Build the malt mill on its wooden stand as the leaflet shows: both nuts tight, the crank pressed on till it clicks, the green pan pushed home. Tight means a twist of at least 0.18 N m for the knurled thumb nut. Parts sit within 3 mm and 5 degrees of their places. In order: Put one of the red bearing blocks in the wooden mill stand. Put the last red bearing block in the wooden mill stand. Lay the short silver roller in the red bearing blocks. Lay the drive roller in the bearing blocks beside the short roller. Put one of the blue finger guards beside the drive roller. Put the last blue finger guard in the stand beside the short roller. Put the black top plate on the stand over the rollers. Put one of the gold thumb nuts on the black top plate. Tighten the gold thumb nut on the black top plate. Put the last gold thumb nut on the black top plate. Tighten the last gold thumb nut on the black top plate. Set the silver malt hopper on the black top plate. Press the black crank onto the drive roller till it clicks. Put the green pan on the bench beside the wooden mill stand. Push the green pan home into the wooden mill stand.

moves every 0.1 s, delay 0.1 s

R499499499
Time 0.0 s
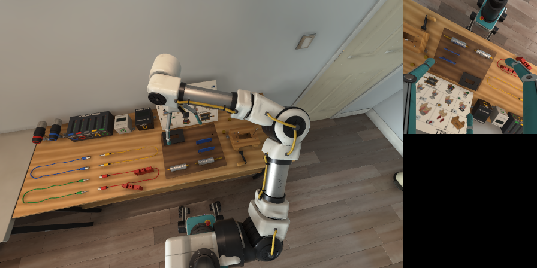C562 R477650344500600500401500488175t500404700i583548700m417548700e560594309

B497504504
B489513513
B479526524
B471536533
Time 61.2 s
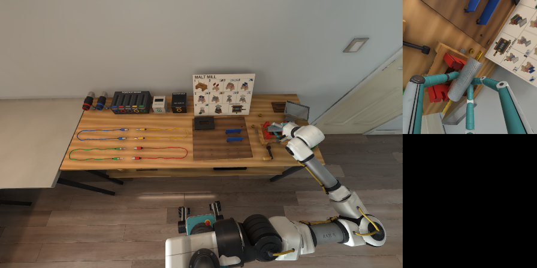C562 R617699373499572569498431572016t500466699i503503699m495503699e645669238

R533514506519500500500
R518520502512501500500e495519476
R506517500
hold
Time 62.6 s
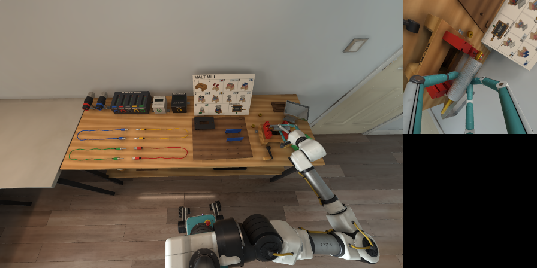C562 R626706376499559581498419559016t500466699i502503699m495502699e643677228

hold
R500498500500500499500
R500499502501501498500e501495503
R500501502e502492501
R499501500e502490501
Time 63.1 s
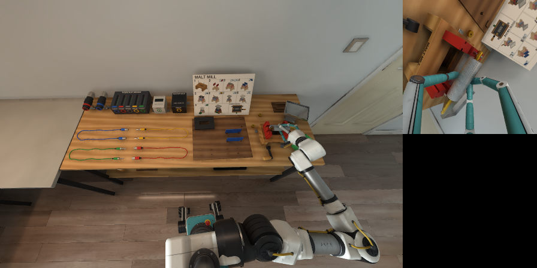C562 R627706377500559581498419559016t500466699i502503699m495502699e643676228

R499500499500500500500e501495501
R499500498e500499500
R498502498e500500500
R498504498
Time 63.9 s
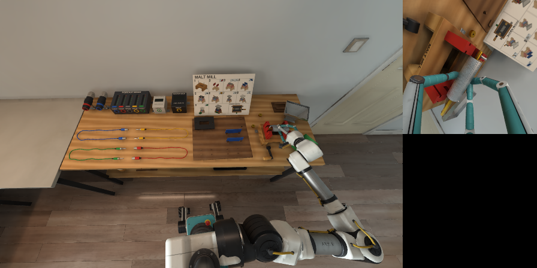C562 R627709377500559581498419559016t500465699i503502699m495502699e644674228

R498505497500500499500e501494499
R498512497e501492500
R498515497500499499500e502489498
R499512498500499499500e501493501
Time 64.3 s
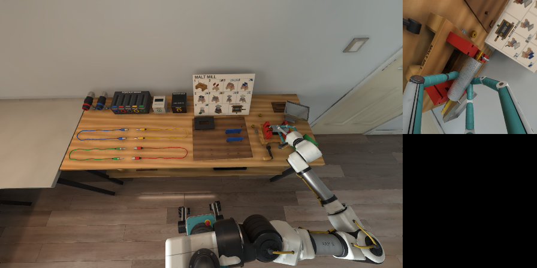C562 R627712377501559581497419559016t500465699i502502699m495502699e644673228

R499510498e501494501
R499506498e501494501
R498504498e501495500
Re501495501
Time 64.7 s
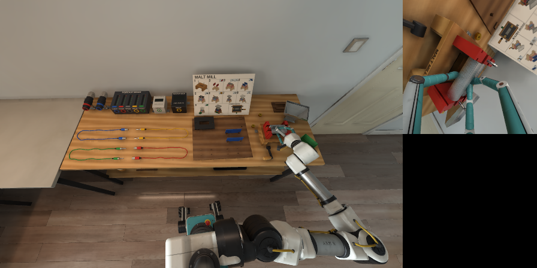C562 R627716376501558581496419558016t500465699i502502699m495502699e644671228

hold
R499500499
hold
hold
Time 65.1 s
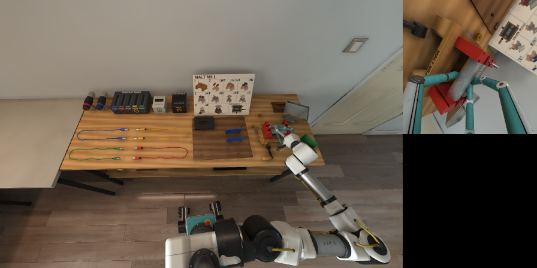C562 R627716377501558581496419558016t500466699i502503699m495503699e645670228

hold
R499501500t500522495i476485487m524486487
Rt500509498i490493495m510494495
Rt500499500i501500500m500500501
Rt500499500i501500500m499500500
Rt500499500i502501500m499501500
Rt500499500i502501500m498501500
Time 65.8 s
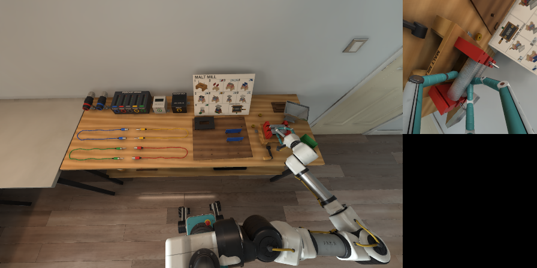C562 R627717377501558581496419558020t500463699i504504699m494504699e645670228

Rt500496500i504502500m495502500
Rt500489500i514507501m485508501
Rt500488501i524512501m476513501
Rt500493501i531515501m472516501
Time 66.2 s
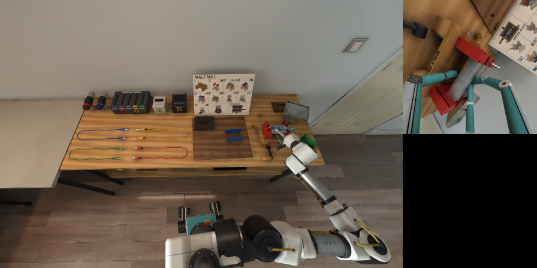C562 R627717377501559581496419559034t500456699i509507698m487507698e645670228

Rt500499500i528514500m476514500
Rt500503500i521510500m494503500
R499498499t500504500i503502500m504498500
Rt500505500i493497501
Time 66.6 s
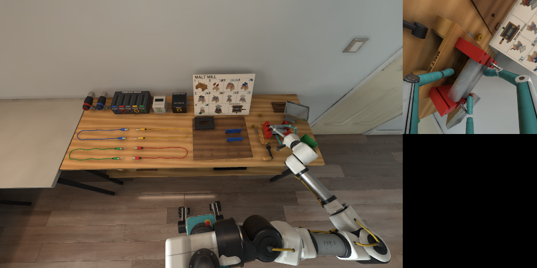C562 R627717377501559581496419559078t500453700i540522699m463521699e645670228

Rt500505500i490495501
Rt500504500m502499500
Rt500504500
Rt500504500
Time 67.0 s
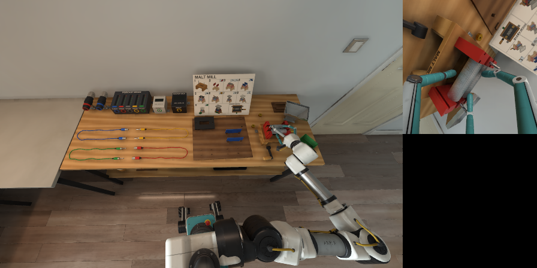C562 R627717377501559581496419559062t500459700i531518700m469518699e645670228

Rt500505500
Rt500504500
R499498498
R499494491
R499488481t500502500i498498500m501499500
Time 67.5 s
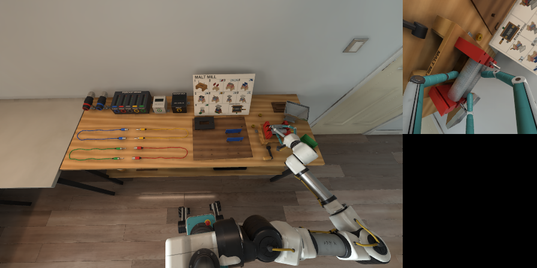C562 R627717376501559581496419559059t500464700i531518700m469518699e645670227

R499481474499500500500t500508500i494496500m506496500
R497478472497500500500t500512500i489494500m510494500e497501479
R484474478488500500500t500512500i489494500m510494500e501494502
R467473485479500500500t500511500i490494500m510494500
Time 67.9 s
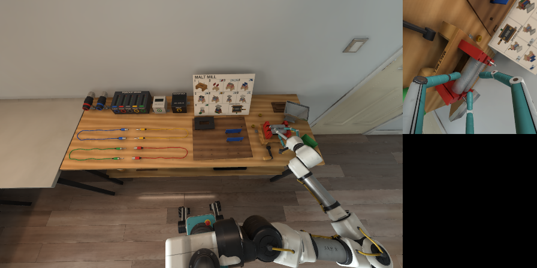C562 R626710367501562578497422562036t500476700i521512700m478512699e644670221

R450473494472499500500t500505499i494497499m506497499
R440480499467499499500t500501500i499499500m501500500
R435486505465499499500t500501500i499500500m501500500
R432489508463500499500t500510497i489493496m511494496
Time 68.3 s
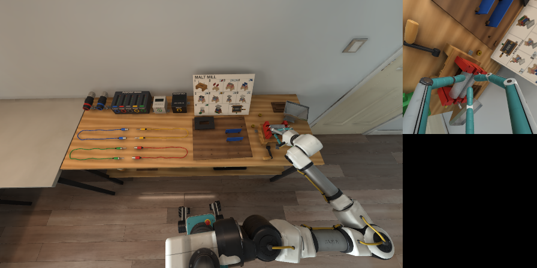C562 R610706366500583556496444582026t500480699i516509699m483510699e646659247

R429493509462500500500t500501500i499500500m500500501
R427497510462500500500t500502500i497498500m502499500
R426502510471499500500t500496502i506503502m496502502e456465589
R426506508482499500500e459475568
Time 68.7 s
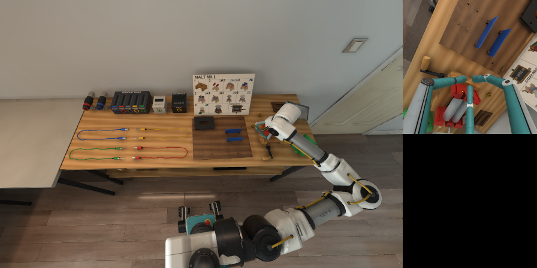C562 R587706367500599516496484599018t500484699i512507699m486508699e634645282

R431514506492499499500i503502501e466487549
R437522505t500499500e471496539
R453529504e479502527
R471532502500500501500
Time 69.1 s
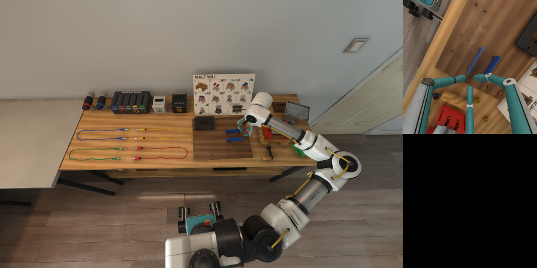C562 R564710368501600505495495600021t500483700i515509700m486508699e624640296

R487524500
R495514499
hold
hold
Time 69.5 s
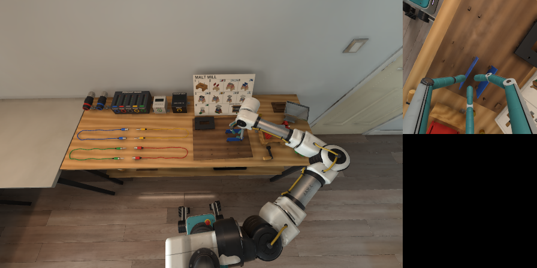C562 R559719369500600504495496600022t500483699i515509700m486508699e623643299

hold
hold
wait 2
R500499499
R501499499
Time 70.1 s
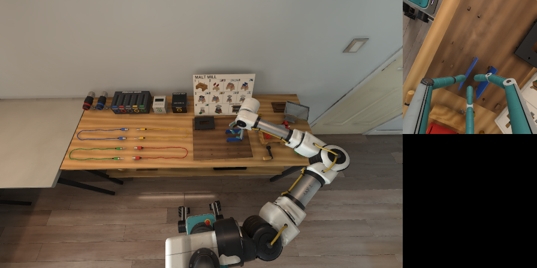C562 R559719369500600505495495600022t500483699i515509700m486508699e623643299

hold
hold
hold
R498510498500500499500
R497522497500501498500
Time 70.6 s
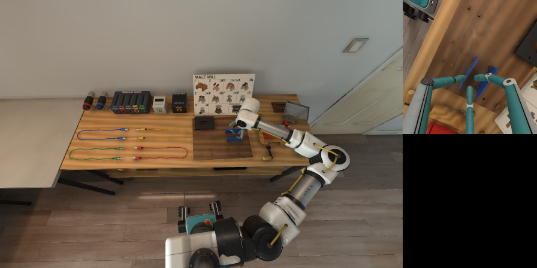C562 R560720369500600505495495600022t500483699i515509700m486508699e623643299

R497530497
R497529498
R499519499
R499509499
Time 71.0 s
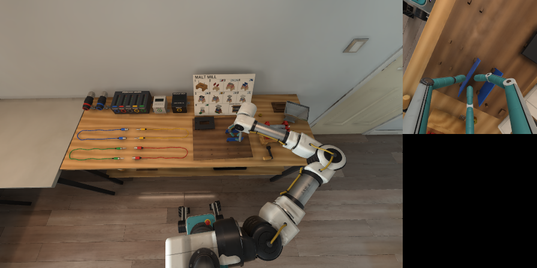C562 R559729369502600504496496600022t500483699i515509700m486508699e622647300

hold
Rt500503500i497498500m501499501
Rt500505500i495497500m503498501
Rt500505500m504498500
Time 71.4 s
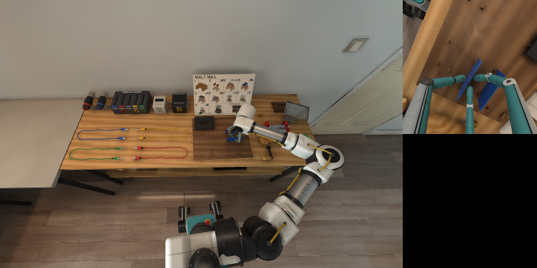C562 R559731369501600504496496600019t500484699i514508700m486508700e622647301

Rt500505500i495497500m505497500
Rt500505500i495497500m505497500
Rt500505500i495497500m504497500
Rt500505500i495497500m505497500
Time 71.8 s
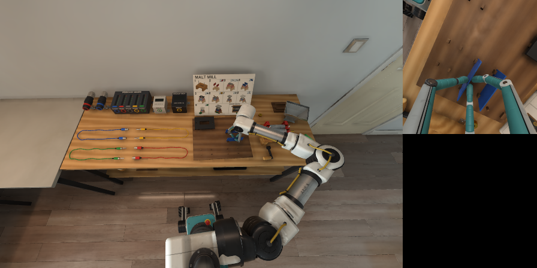C562 R559731369501600504496496600006t500490700i508505700m492505700e622647301

Rt500500499i499499500m505497500
Rt500499499m505497499
Rt500517493i480487490m519488490
Rt500534484i460477475m537478475
